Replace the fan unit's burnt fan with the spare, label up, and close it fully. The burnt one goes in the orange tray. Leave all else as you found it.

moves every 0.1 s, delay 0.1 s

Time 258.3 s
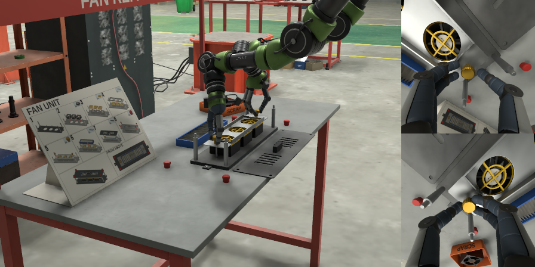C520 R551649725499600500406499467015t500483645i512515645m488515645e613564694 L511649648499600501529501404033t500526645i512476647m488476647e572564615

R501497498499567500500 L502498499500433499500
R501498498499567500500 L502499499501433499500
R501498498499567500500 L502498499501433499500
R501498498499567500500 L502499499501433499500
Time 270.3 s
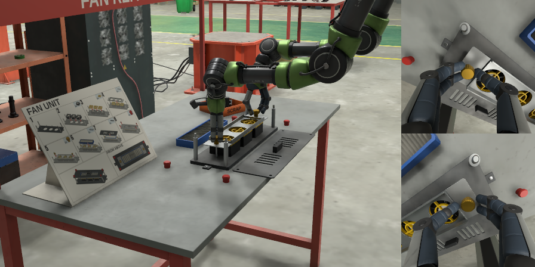C520 R551649725501600501574499567032t500474645i512523646m488523646e638577694 L511649649499600499506501600015t500518645i512486646m488485646e587577594

R501498499499434500500 L503499498501568499500i500515494
R501498499499434500500 L503499498500567499500t500479490m500515494
R501498499499434499500 L502499498500567499500
R501498498499434499500 L502499498499567499500
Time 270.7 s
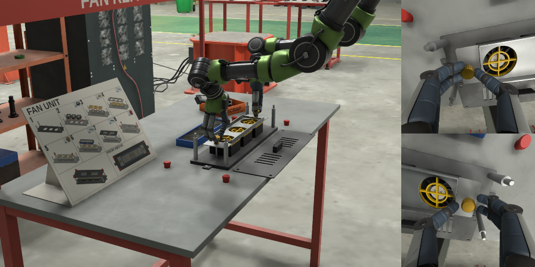C520 R551649725499600501508499600033t500474646i512524647m488524646e626570701 L511649649499600500574501567015t500518645i512486646m488485646e574571600

R502497499500434499500 L502498497499568499500
R502497498500434499500 L502498497499568500500
R502497499500434499500 L502498497500567499500
R502498499500434499500 L502499497499567499500
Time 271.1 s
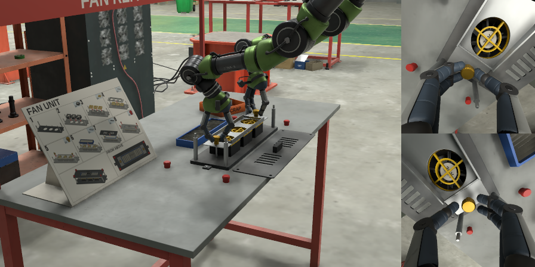C520 R551649725499600500437499578033t500474646i512524647m488524646e614562703 L511649649499600500600501496015t500517645i512486646m488485646e565562609

R502498499500434499500 L501499497499567500500
R501498499501434500500 L501498497499568500500t500478490i500516493
R501498499501433500500 L501498497499568500500
R501499499501433500500 L500499497499568500500m500516494
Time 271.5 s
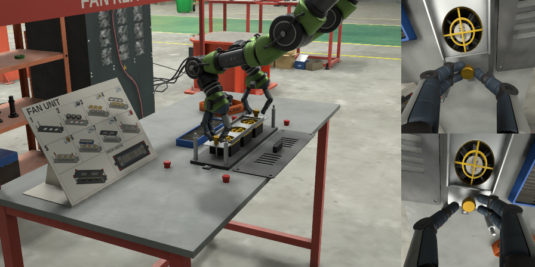C520 R551649725500600499401500513033t500474646i512524647m488524646e609560699 L511649648500600501569501427015t500517645i512486646m488485646e566560615

R501499499501434500500 L500499498499567501500
R501499499501434500500 L500499498499567501500
R501499499501434500500 L500499498499567501500
R501499500501434500500 L500499498499568501500
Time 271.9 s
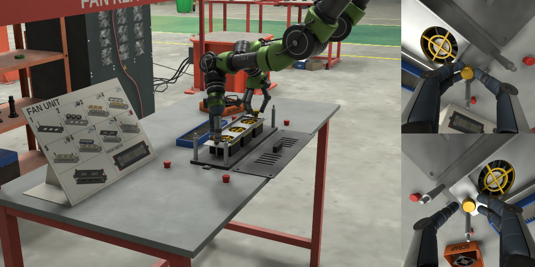C520 R551649725500600499419499441033t500474646i512524647m488524646e617567692 L511649648500600501498501400015t500517645i512486646m488484646e576567613

R501499499501434500500 L500499499500568501500t500480491
R500499499501433501500 L500499499500568501500
R500499499501433501500 L500499499500567501500
R500499499501434501500 L501499499500567501500
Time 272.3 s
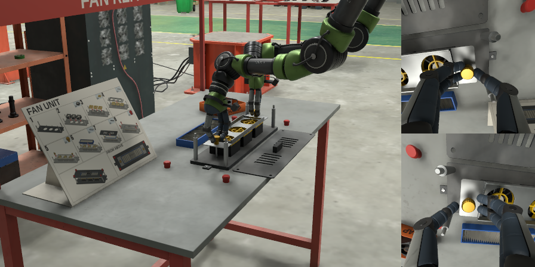C520 R551649725501600499482499402033t500474646i512524647m488524646e629575687 L511650648501600501429501430015t500517645i512486646m488484646e587575605

R500499500500434501500 L501499500501567501500
R500499499500435502500 L501499500501566501500
R500498500500442502500 L501499500501559502500
R500498500500453503500 L501499500502549502500
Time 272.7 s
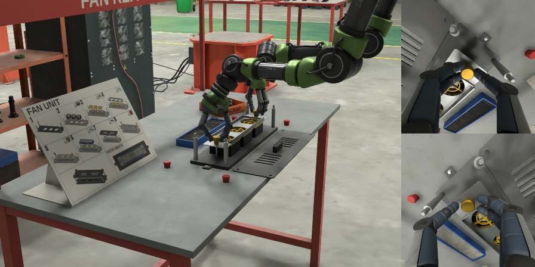C520 R551649725502600499555498417033t500474646i512524647m488524646e641579685 L511650648502600499400502499015t500517645i512486645m488485646e595579596

R500498500500470502500 L501498500502531502500
L501499500502516501500
hold
hold
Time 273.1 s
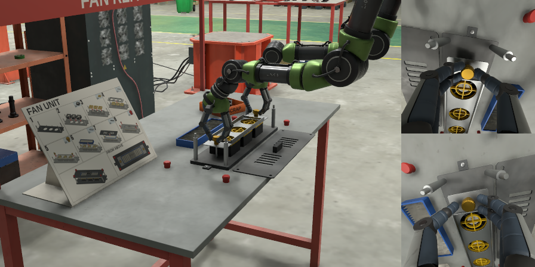C520 R551649725501600500585500447033t500474646i512524647m488524646e646580686 L511650648499600499409500542015t500517645i512486645m488485646e598580593

hold
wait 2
L501498500500500500500
hold
hold
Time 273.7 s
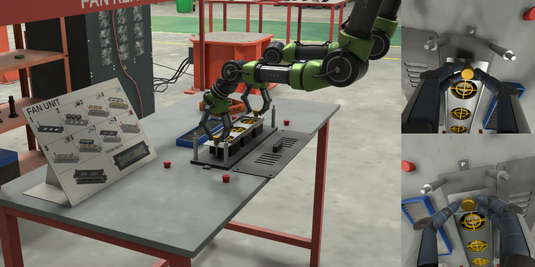C520 R550649725500600500585500447033t500474646i512524647m488524646e646580686 L511650648500600500410500543015t500517645i512486645m488485646e598580592

hold
R501499500500504500500t500509500i500494500m500493501 L501498500500495500500t500489496i500508497m500508497
R501499500500509500500t500510500m500490501 L501498500500488500500t500501500i500501500m500501500
R501499500500522500500t500505500i500494500m500496500 L501498500500473500500t500501500i500499500m500499500
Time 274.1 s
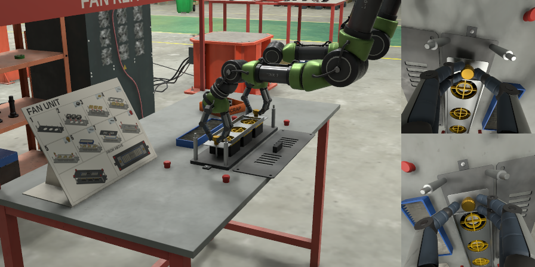C520 R550649725500600500584500446027t500478646i512522647m488522647e646580686 L511649648500600500409500540016t500518645i512486646m488484646e598580593

R502500500500535500500t500502500i500494500m500495500 L501499499500458500500t500502500i500497500m500497500
R502500500500549500500t500506497i500495498m500496498 L501499499500445500500t500503500i500496500m500496500
R502500500500559500500t500515494i500491496m500490496 L501499499500438501500t500505500i500492500m500493500
R501499500501565500500t500522490i500487494m500486494 L500499500500435501500t500506500
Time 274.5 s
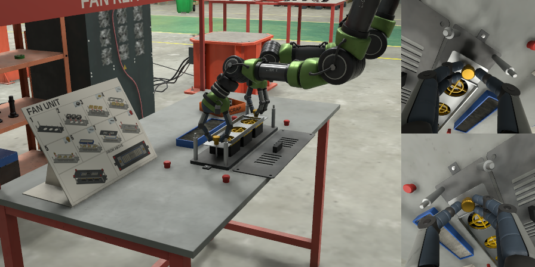C520 R551649725500600499556499417018t500481646i512516646m488516646e643580685 L511649648501600500400501494023t500522645i512482646m488481646e596579595

R502499500501567500500 L500499499499433501500t500503500
R502498499501567499500t500523489i500486494m500485494 L501498499499433500500i500497501
R502498499501567499500t500523489i500485494m500484493 L502498498499433500500
R502498499501567499500m500483493 L502498499499433500500
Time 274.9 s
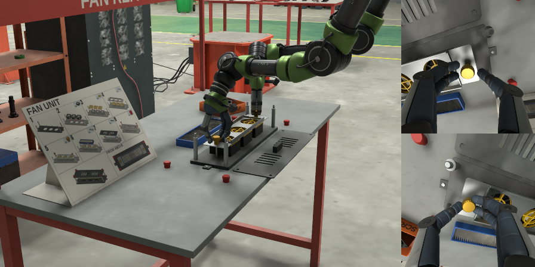C520 R551649725499600499483499401015t500483644i512515645m488515646e632576687 L511649648500600501432501427033t500526645i512476646m488476646e589576604

R502498498500567499500t500523489i500484494 L502499499499433499500
R502498498500567499500i500484493 L502498498499433499500
R502498498500567499500 L502498498500433499500
R502498498500567499500 L502498498500434499500
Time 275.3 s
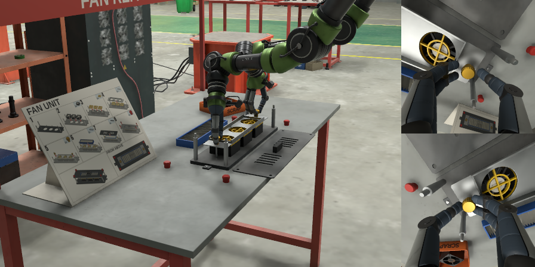C520 R551649725499600500419499441015t500483644i512515645m488515646e618568691 L511650648499600501501501400033t500526645i512475647m488476646e577568612

R502498498500567499500 L502499498500434499500
R501498498500567499500 L502499498500434498500
R501498498500567500500 L502498498500433498500
R501498498499567500500 L502498499501433499500
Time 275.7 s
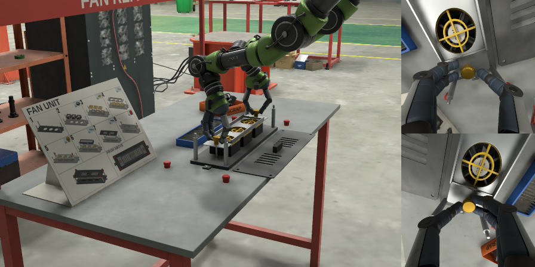C520 R551649725500600500401500514015t500483644i512515645m488515646e610560698 L511650648499600500570501428033t500526645i512475647m488476646e566560615

R501498498499567500500 L502498499501433499500
R501498498499567500500 L502499499501433499500
R501498498499567500500 L502499499501433499500
R501498498499567500500 L502499499501433499500
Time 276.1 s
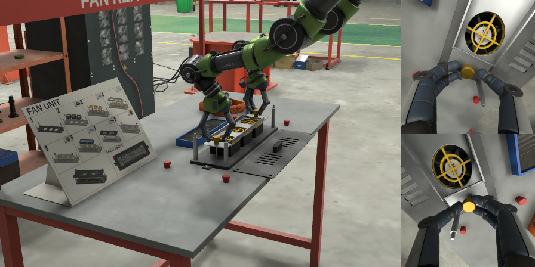C520 R551649725500600501439499579015t500483644i512515645m488515646e612561703 L511649649499600500600501497033t500526645i512475647m488476646e564561610

R500498499499567500500 L501499499501433500500
R500498499499567500500 L501499500501433500500
R500498499500567501500 L501499500501434500500
R500498499500567501500 L501499500501434500500
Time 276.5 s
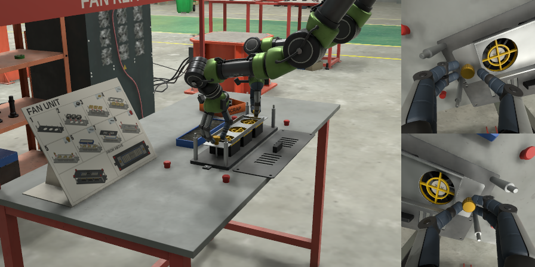C520 R551649724501600500511499599015t500483644i512515645m488515646e624569702 L511649649500600499574501567033t500526645i512475647m488476646e572569601

R501498499500567501500 L501499499501433500500
R501498500500567501500 L501499499501433501500
R501498500500567501500 L501499500501433501500
R501499500500567501500 L500499500500434501500
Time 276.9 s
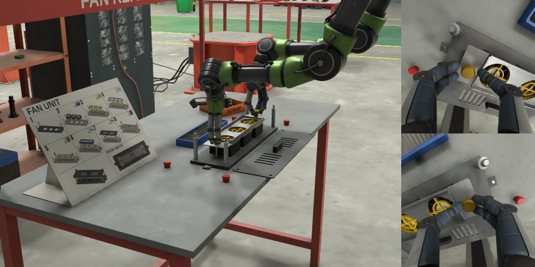C520 R550649724501600500577499564015t500483644i512515645m488515646e637576695 L511649648501600499507501600033t500526645i512475647m488476646e585576595

R501499500500566501500 L500499500500435501500
R501498500500558501500 L500499500500442502500
R501498500501548501500 L500498500501452503500
R501498499501531501500 L500498501501469503500
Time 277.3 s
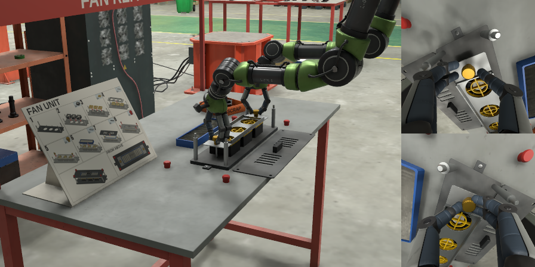C520 R550649725501600499600499496015t500483644i512515645m488515646e645580689 L511649648502600500439501580033t500526645i512475647m488476646e595580592

hold
hold
hold
hold
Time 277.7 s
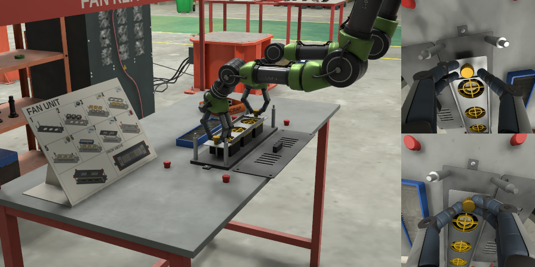C520 R550649725500600500597500476015t500483644i512515645m488515646e646580687 L511649649500600501425499566033t500526645i512475647m488476646e597580592

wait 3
L501500498
hold
hold
L501499498
hold
Rt500524489m500482493
hold
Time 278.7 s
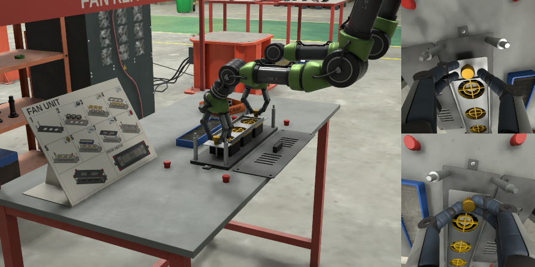C520 R550650725500600500597500477015t500483644i512515645m488515646e646580687 L511649648499600500425499566033t500526645i512475647m488476646e598580591

R501498499500498500500t500512495i500492497m500491496 L501499499500502499500t500492500i500505500m500508500
R501498499500493500500t500500499i500499500m500500499 L501499499500506499500t500490500m500510500
R501498499500481500500t500499500i500501500m500502500 L501499499500515500500t500495500i500506500m500505500
R501498499500466500500t500498500i500503500m500503500 L501499500500529500500t500501500i500506500m500505500
R501498499500451500500t500497500i500504500m500503500 L502500499500543500500i500506500m500501500
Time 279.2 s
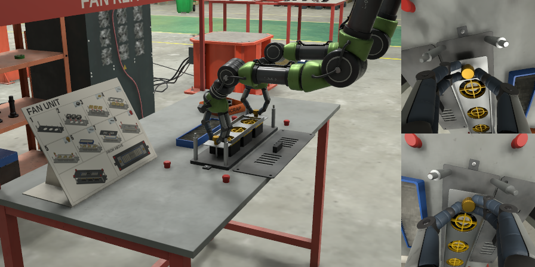C520 R550649725501600500599499484018t500481645i512516646m488516646e646580687 L511649648500600500429500571021t500520646i512480647m488483647e597580591

R501499499500441501500t500495500i500506500m500506500 L502500500500555500500t500489497i500506498m500507498
R501499499500436501500t500494500 L501499500501562500500t500478492i500512495m500513495
R500499499499434501500i500504501m500505501 L501499501501566500500t500471486i500516492m500519492
R500499499499434501500t500498501 L502499499501568500500t500474488m500517493
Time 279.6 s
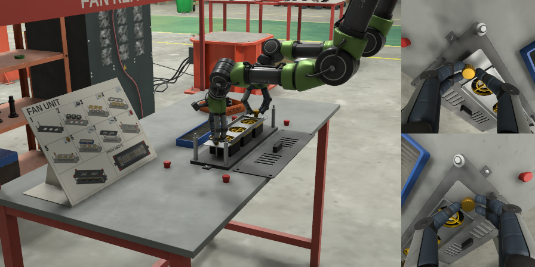C520 R551649724501600501590499543028t500476645i512522646m488521646e642579691 L511650648500600499477501597017t500519646i512486646m488486646e591579593

R501498499499434500500 L502498499501568500500t500476489
R502498499499434500500i500501500 L502498498501568500500t500478490
R502498499499434500500m500501500 L502498498500568499500i500515494m500516493
R502498499499433499500 L502498498500568499500
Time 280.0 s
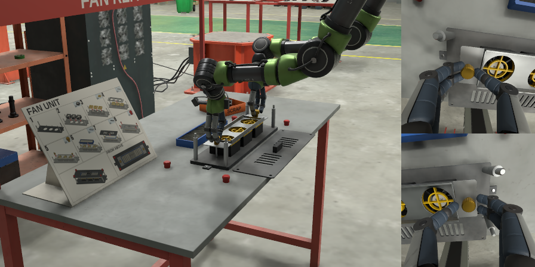C520 R551649725500600501536499593033t500474646i512524647m488524647e631573699 L511650649499600500552501586015t500518645i512485645m488486646e579574597

R502498499500433499500 L502498498500567499500
R502498499500434499500 L502498498500567499500
R502498499500434499500 L502498498500567500500
R502498498500434499500 L502498498499567500500
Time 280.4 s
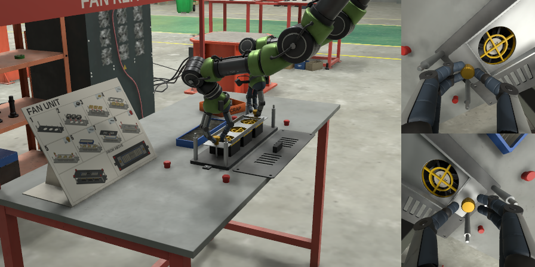C520 R551649725499600500461499592033t500474646i512524647m488524647e618565703 L511650648499600501597501525015t500518645i512485646m488486646e568565605

R502498498500434499500 L502498498499567500500
R503498499501434499500 L501498498499568500500
R502498499501434499500 L501498498499568499500
R503498499501433499500 L501498498499568500500
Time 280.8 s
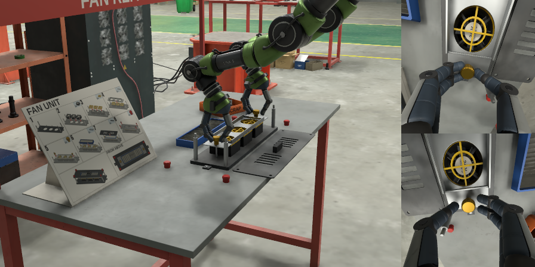C520 R551649725499600500409499540033t500474646i512524647m488524647e609559701 L511650648499600501587501450015t500518645i512485646m488486646e564560613

R502498499501433499500 L501498498499567500500
R501499499501433500500 L501498498499567500500
R502499499501434500500 L501498498499567500500
R502499500501434500500 L501498498499568501500
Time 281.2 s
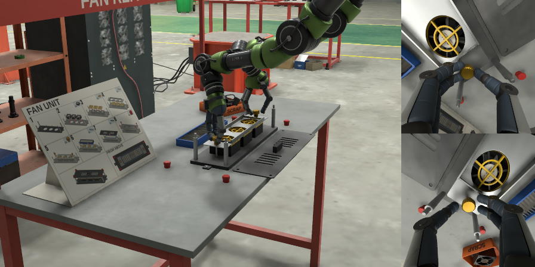C520 R551649725500600499406499466033t500474646i512524647m488525647e613564695 L511650648500600501527501404015t500517645i512485646m488486646e571564615

R501499500501434500500 L501498498500568501500
R501499500501434500500 L501498499500568501500
R501499499501434500500 L501499499500567501500
R501499499501434501500 L501498499500567501500t500479491
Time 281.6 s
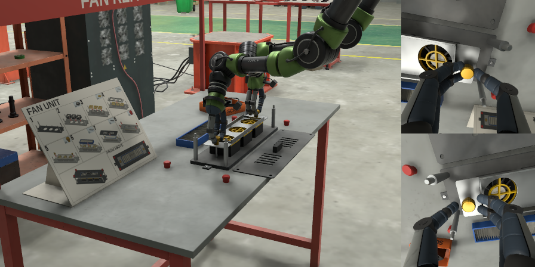C520 R551649725500600499455499411033t500474646i512524647m488525647e624572689 L511650648501600501452501412015t500517645i512485646m488485646e583572608

R501499499500434501500 L502498499500567501500
R501499500500434501500 L502499499500568501500
R500499500500434502500 L502499499501568502500
R500498499500438502500 L502499499501563502500
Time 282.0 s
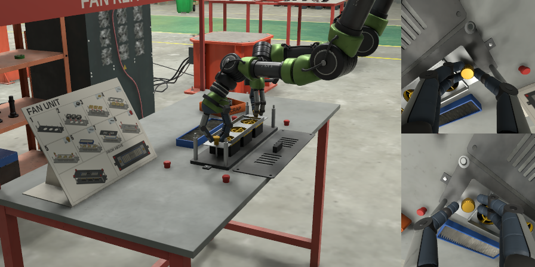C520 R551649725502600499529499404033t500474646i512524647m488525647e638578686 L511650648502600500404501471015t500517645i512485646m488486646e593578599

R500498499500446502500 L501498498502554502500
R500498500501461502500 L501498499501540501500
R500499500501478502500 L501498498501523501500t500479491i500514495
hold
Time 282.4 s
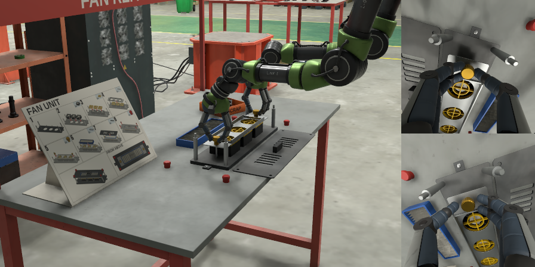C520 R551649725501600500581499441033t500474646i512524647m488525647e645580686 L511650648500600499406500535015t500518645i512485646m488486646e597580593

R501499499500497501500 Li500513495m500515494
hold
Lt500480492
hold
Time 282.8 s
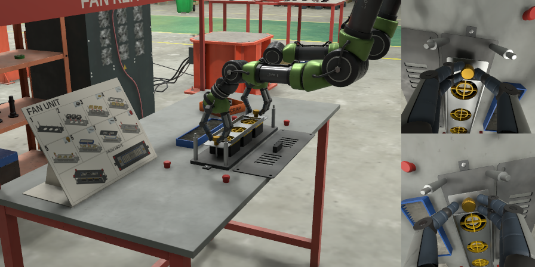C520 R550649725500600500585500448033t500474646i512524647m488525647e646580686 L511650649499600499410500543015t500518645i512485646m488486646e598580592

R501499499500501500500t500505500i500496500m500496500 Lt500485494i500510496m500511496
R501499499500504500500i500495500m500490500 L501498498501495499500t500495498i500503499m500504499
R501499499500510500500t500506500i500495500m500495500 L501498498501488499500t500501500i500499500m500499500
R501499499500522500500t500506500i500495500m500495500 L501498498501472499500t500502500i500498500m500498500
R501499499500535500500t500506500i500495500m500496500 L501499498501457500500t500502500i500496500m500497500
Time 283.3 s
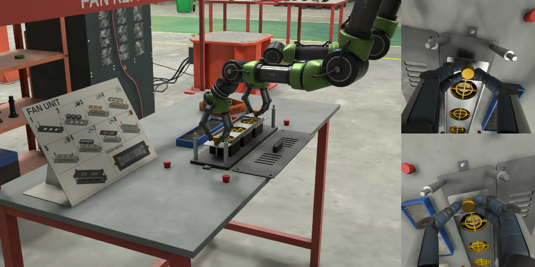C520 R551649725500600500583500444023t500479646i512520647m488518647e646580685 L511650648500600499408500539018t500520645i512485646m488485646e598580593

R501499499500549500500t500501500i500498500m500499500 L501499499501444500500t500503500i500495500m500496500
R502500499500559500500t500507497i500496498m500495498 L500500500500437500500t500505500i500493501m500492500
R502500500500565500500t500516493i500491496m500490496 L499499500500434501500t500506499i500494500m500493500
R502500500501567500500t500521490i500488495m500487494 L500498500499432501500t500503499i500495500
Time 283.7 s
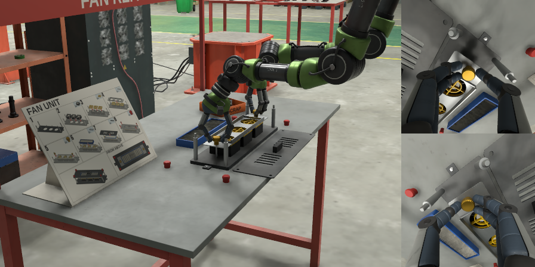C520 R551649725500600499548499412019t500480646i512517646m488516646e641579685 L511650648501600501401501485026t500523646i512480646m488480646e595579597

R502499500501568499500t500522490i500488496m500487495 L501498499499432500500t500501500
R502499499501568499500t500522490i500486495m500485494 L501498499499432500500t500499500
R503498498500568499500t500524489i500484494m500484494 L501498499499432499500
R502498498500568499500t500524488m500483493 L502498499499432499500t500499500
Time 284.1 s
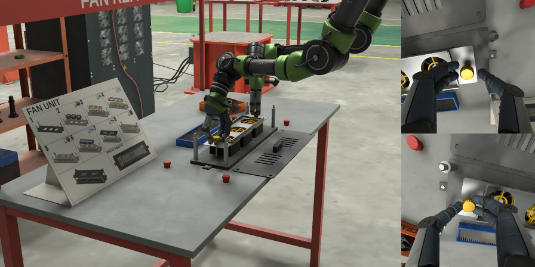C520 R551650725499600500473499404015t500483645i512516645m488514645e628574687 L511650648500600501440501420034t500527645i512476646m488476646e586574606

R502498498500568499500 L502498499500432499500
R502498498500567499500 L503498498500432499500
R502498498500567499500t500523489m500484493 L502498498500432499500
R502498498499567499500 L502498498500432498500
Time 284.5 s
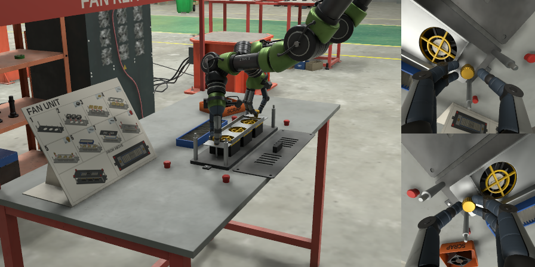C520 R551650725499600500413499451015t500483644i512515645m488514645e615566693 L511650648499600501513501401033t500526645i512475646m488475646e574566614

R502498498499568499500 L502498499500432498500
R501498498499568500500 L502498499500432498500
R501498498500567500500 L502498499501432499500
R501498498500567500500 L503498499501432499500
